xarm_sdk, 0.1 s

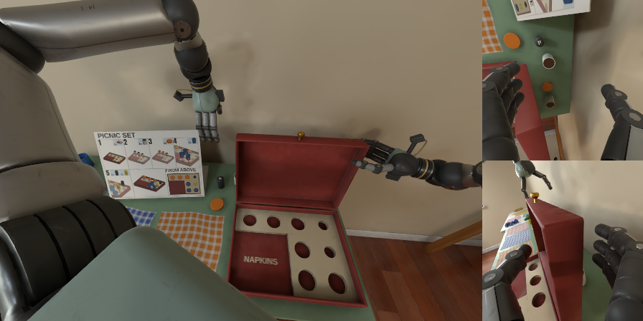R 662 -66 295, -10 99 -7, 98 8 -17, 85, tips 0 -53 145, 23 50 147, 0 50 147, -23 50 147. L 510 387 342, 24 3 -97, 91 35 23, 110, tips 0 64 145, 23 -63 147, 0 -63 147, -23 -63 147. Base. Head 32 46. Camera 124 43 682, 59 36 -72, 52 -85 0
right.set_servo_cartesian([661.7, -65.8, 295.2, -111.1, -79.4, 26.4])
right.set_gripper_position(576)
right.move_thumb(0.0, -52.7, 144.8)
right.move_index(23.0, 50.4, 146.7)
right.move_middle(0.0, 50.4, 146.7)
right.move_ring(-23.0, 50.4, 146.7)
left.set_servo_cartesian([509.8, 386.7, 341.6, 166.6, 3.4, 110.5])
left.set_gripper_position(739)
left.move_thumb(0.0, 64.3, 145.4)
left.move_index(23.0, -63.0, 146.8)
left.move_middle(0.0, -63.0, 146.8)
left.move_ring(-23.0, -63.0, 146.8)
base.move(0.0, 0.0, 0.0)
head.move(31.6, 45.8)

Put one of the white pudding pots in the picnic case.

right.set_servo_cartesian([661.7, -65.9, 295.4, -111.2, -79.4, 26.4])
right.set_gripper_position(449)
right.move_thumb(0.0, -42.7, 144.8)
right.move_index(23.0, 39.4, 146.7)
right.move_middle(0.0, 39.4, 146.7)
right.move_ring(-23.0, 39.4, 146.7)
left.set_servo_cartesian([509.9, 386.6, 341.6, 166.6, 3.4, 110.5])
left.set_gripper_position(743)
left.move_thumb(0.0, 64.6, 145.2)
left.move_index(23.0, -63.4, 146.8)
left.move_middle(0.0, -63.4, 146.8)
left.move_ring(-23.0, -63.4, 146.8)
base.move(0.2, 0.0, 0.0)
head.move(31.4, 45.7)
